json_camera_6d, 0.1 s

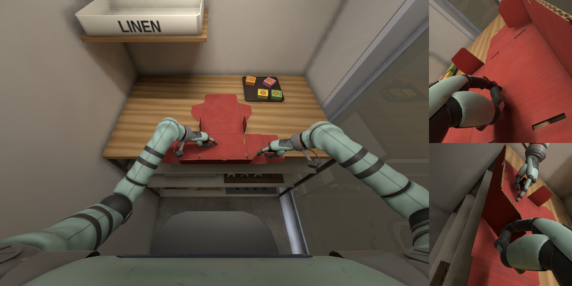R 233 54 601, 0 54 84, -93 -31 20, 0, tips 27 66 79, 24 91 102, 5 34 53. L -43 15 666, 13 50 86, -92 38 -8, 0, tips 28 -66 79, 24 -92 102, 4 -34 54. Base. Head 0 52. Camera 1389, 0 -54 -84
{"right": {"position": [0.233, 0.054, 0.601], "rotation": [-0.366, 0.781, -0.506, -0.931, -0.310, 0.195], "gripper": 0.000, "thumb": [0.027, 0.066, 0.079], "index": [0.024, 0.091, 0.102], "middle": [0.005, 0.034, 0.053]}, "left": {"position": [-0.043, 0.015, 0.666], "rotation": [0.368, 0.779, -0.508, -0.920, 0.384, -0.078], "gripper": 0.000, "thumb": [0.028, -0.066, 0.079], "index": [0.024, -0.092, 0.102], "middle": [0.004, -0.034, 0.054]}, "base": [0.000, 0.000, 0.000], "head": [0.000, 0.908]}

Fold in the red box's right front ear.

{"right": {"position": [0.209, 0.040, 0.607], "rotation": [-0.379, 0.718, -0.583, -0.924, -0.324, 0.202], "gripper": 0.000, "thumb": [0.028, 0.066, 0.080], "index": [0.024, 0.091, 0.102], "middle": [0.005, 0.034, 0.053]}, "left": {"position": [-0.046, 0.022, 0.673], "rotation": [0.363, 0.783, -0.505, -0.927, 0.358, -0.111], "gripper": 0.000, "thumb": [0.028, -0.066, 0.080], "index": [0.023, -0.073, 0.106], "middle": [0.004, -0.034, 0.054]}, "base": [0.000, 0.000, 0.000], "head": [0.001, 0.908]}
